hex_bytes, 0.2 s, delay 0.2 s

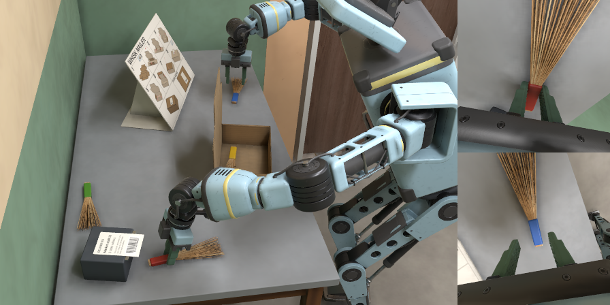R 50 983 1775, -1 100 0, 99 1 -12, 49. L -130 1048 936, -24 97 -9, 34 0 -94, 21. Base. Camera 1062, 1 60 80, 100 -2 0

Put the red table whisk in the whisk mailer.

8008008008008008008DA75780157C800800800DB8800800800
